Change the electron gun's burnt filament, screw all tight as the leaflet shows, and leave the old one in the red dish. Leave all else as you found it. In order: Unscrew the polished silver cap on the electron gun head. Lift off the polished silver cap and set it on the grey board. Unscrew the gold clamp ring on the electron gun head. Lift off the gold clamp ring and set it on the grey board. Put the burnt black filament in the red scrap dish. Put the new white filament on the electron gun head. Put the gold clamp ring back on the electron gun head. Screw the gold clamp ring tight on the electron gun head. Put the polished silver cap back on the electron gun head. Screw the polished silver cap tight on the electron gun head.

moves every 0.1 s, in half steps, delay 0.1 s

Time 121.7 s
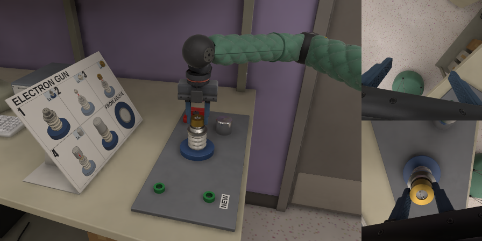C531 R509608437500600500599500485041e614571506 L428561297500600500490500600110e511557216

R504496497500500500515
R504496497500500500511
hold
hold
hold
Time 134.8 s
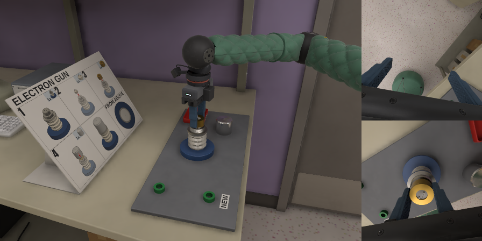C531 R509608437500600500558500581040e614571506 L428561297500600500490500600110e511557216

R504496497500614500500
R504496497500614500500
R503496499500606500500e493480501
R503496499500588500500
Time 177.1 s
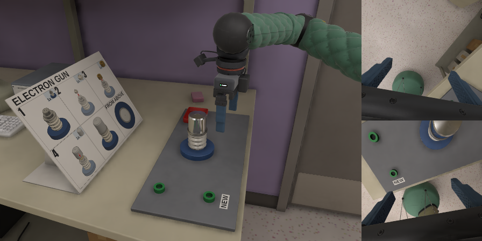C531 R526590410500600500540500592110e606555505 L428561297500600500490500600110e511557216

hold
hold
hold
hold
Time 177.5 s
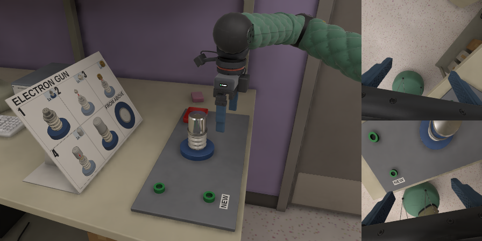C531 R526590410500600500540500592110e606555505 L428561297500600500490500600110e511557216

done
